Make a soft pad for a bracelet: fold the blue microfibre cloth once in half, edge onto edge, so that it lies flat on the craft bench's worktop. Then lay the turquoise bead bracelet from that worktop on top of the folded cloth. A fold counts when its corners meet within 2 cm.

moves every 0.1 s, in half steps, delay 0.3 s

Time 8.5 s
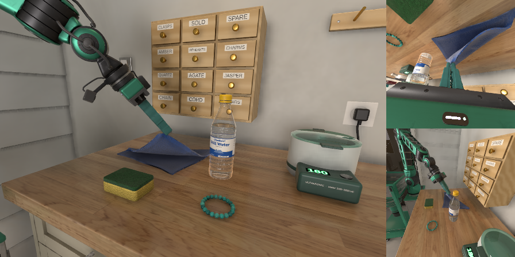C513 R483537383558577526461499592003e355432337

R448494505495534519500
R449492516498532519500
R449492526498534519500
R451498533498534519500
R456510542499532520500
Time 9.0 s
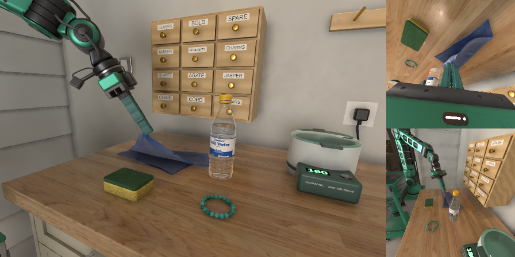C513 R469536381549587506490499600003e349432333

R458522546501532518500
R461536546503532518500
R465546541505530517500
R473552527504524514500
R478554518504518511500
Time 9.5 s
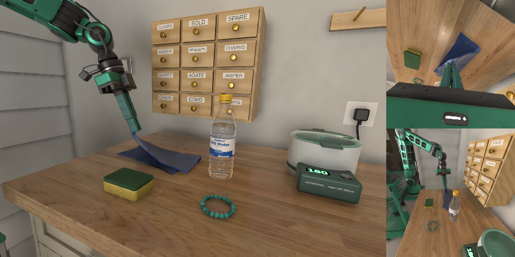C513 R458539392534594493520500598003e353432341

R485544509502514507500
R489534504502510504500
R494518501
hold
R500498497502500501500
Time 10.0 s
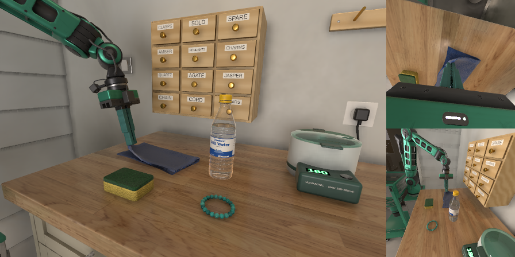C513 R452552398523597490538501592003e360433350

hold
hold
hold
R500496497500500500525
hold
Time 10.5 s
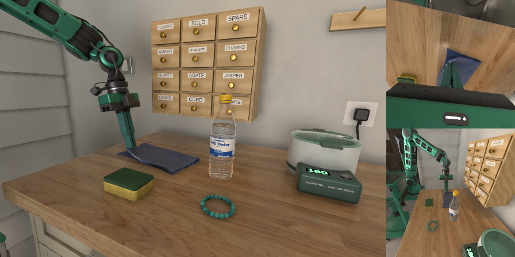C513 R452554398522597490539500592003e361433352

hold
hold
hold
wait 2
R497496498
R496494499
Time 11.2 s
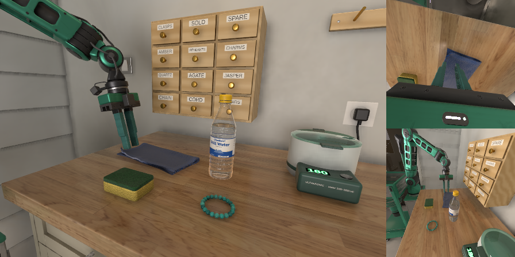C513 R452554398522597490539500592028e361433351

R490488503
R486482504
R481476505
R477472507
R477472507
R483480505
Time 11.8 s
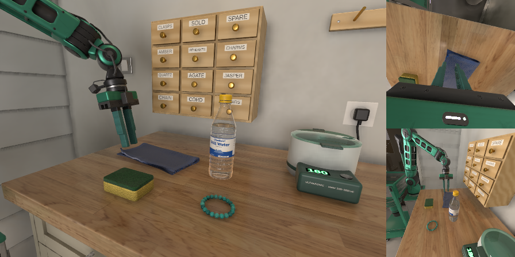C513 R450552398522597490539500592028e359433350

R492508504
R500536503
R500550500
R498542499
R496532499
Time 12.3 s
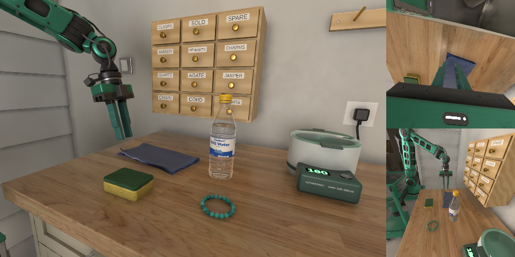C513 R446548400522597490539500592028e357433348

R497522500
R497512500
R497500500
R496484499
R496468499
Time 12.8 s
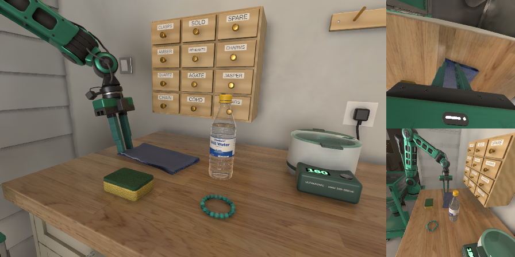C513 R445558401522597490539500592028e360433352

R497458498
R498456499
R498468499
hold
hold
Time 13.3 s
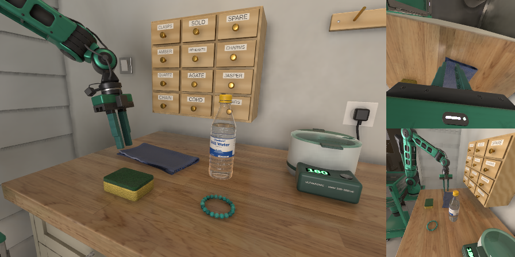C513 R445554401522597490539500592028e358433350

hold
hold
R517484482500486503540
R533470465501472508540
R547464451501466511540
R554468445500464510540
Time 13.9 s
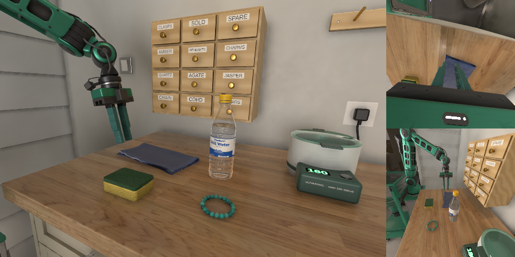C513 R445550401522597491538501592028e357433349

R562472435500466510540
R570478428500470510531
R575484422499472507500
R575486422499474507500
R574490423499476507500
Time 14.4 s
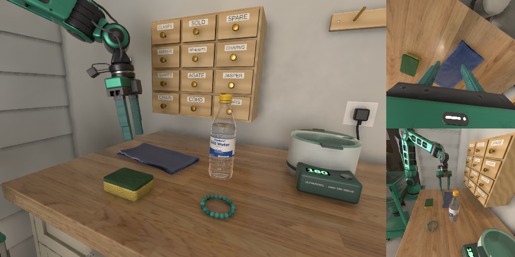C513 R459542388515599496508502600076e360433346

R578494421501478506500
R576496420501480506500
R576498420501482506500
R575502425499482504500
R575504422499482504500
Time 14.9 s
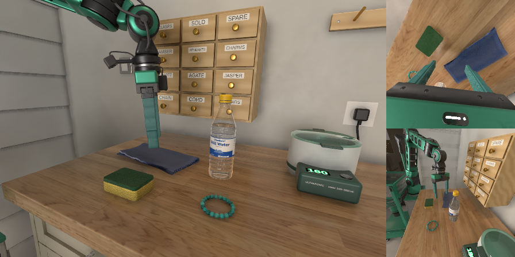C513 R479540367508600499485502599095e374436351

R577508423501482506500
R574512423501482506500
R570518428502482504500
R560520438500486503500
R552524444500490503500
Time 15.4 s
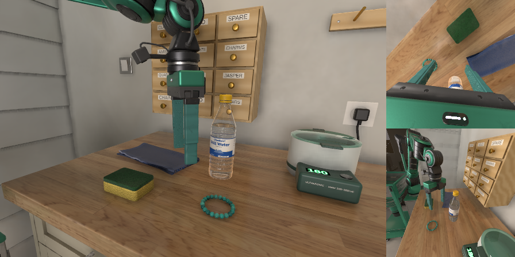C513 R499541347503600500469501595095e396444349

R541526458500492500500
R532524466
R523518477500498500500
R511508486
R502502494
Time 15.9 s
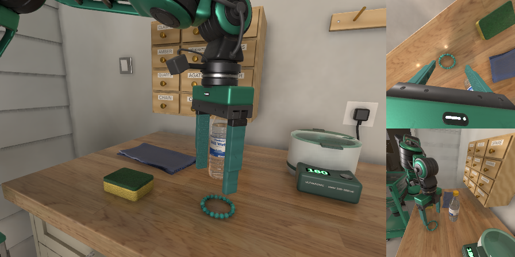C513 R513547333500600500459500591095e415454341

hold
hold
hold
hold
hold
hold
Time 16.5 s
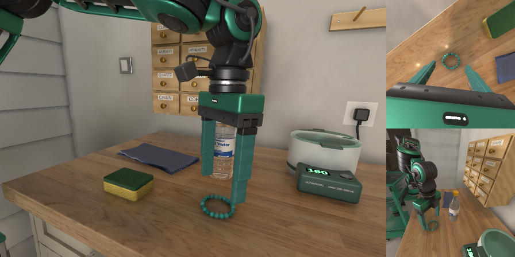C513 R516549331500600500458500591095e418457339

R498500499
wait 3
R497524498
R494550498
R494558498
R495540496
R497522498
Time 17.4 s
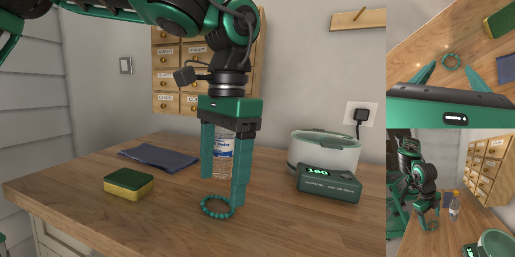C513 R515553331500600500458500591095e418457340

hold
hold
hold
R498500499500500500497
hold
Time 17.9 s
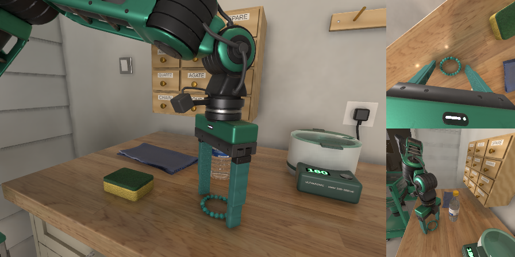C513 R514560331500600500458500591095e420458343

hold
R500498497500500500497
hold
R500498497500500500497
hold
R498498499501500498497
hold
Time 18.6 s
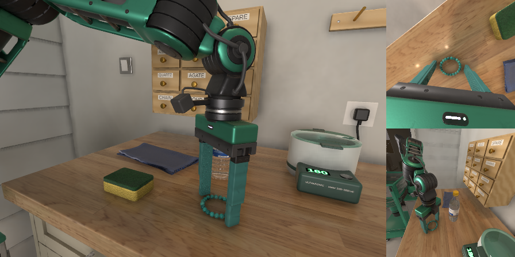C513 R514561331500600500458500591089e420458343

R498498499500500500497
hold
R500500497500500500497
hold
R500498497500500500497
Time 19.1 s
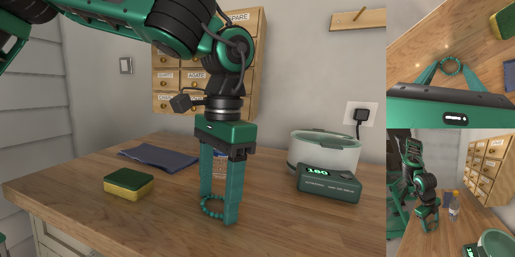C513 R514561331500600500458500591080e419458343

R498498499
R498498499500500500497
hold
R500498497500500500497
hold
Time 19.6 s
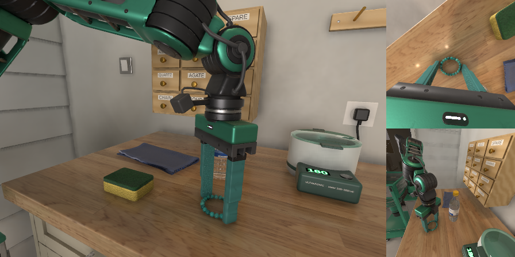C513 R514561331500600500458500591074e420458343

R498500499500500500497
hold
hold
hold
hold
R497470508
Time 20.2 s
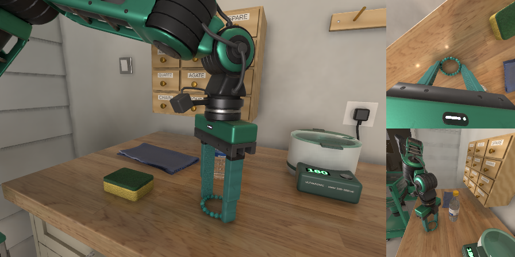C513 R514561331500600500458500591068e420458343

R487442520
R465430538
R444444555
R427458570
R423472571
R424484580
R427490582
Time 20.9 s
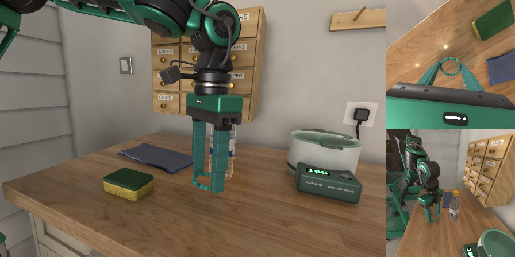C513 R508549339500600500458500591068e410451345

R433496590
R438498594
R444502599
R451506597
R457516596502498501500
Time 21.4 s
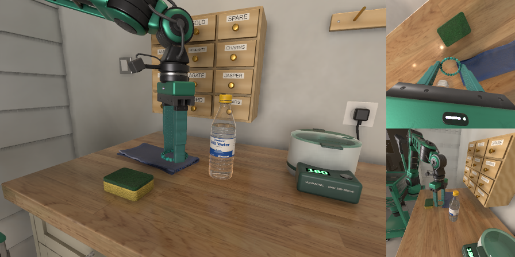C513 R489545361500600500458501591068e391442354

R465526582
R473538563
R478544541
R484542520
R490532510e521516535
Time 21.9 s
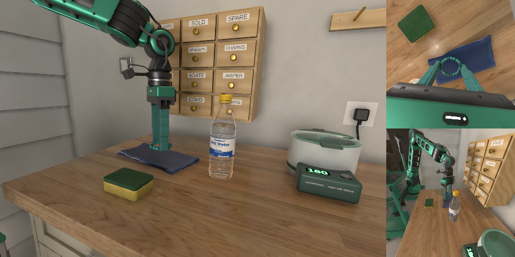C513 R477549386500600500458500591068e383440359

R493518502
hold
hold
hold
R500498497500500500520
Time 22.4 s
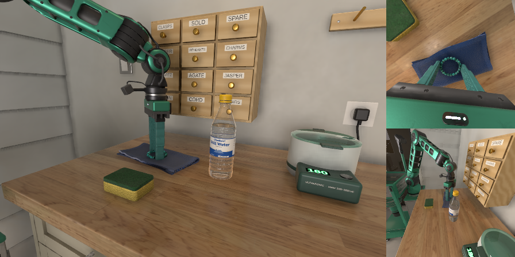C513 R473558392500600500458500591068e384441363

hold
hold
hold
hold
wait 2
R498496499
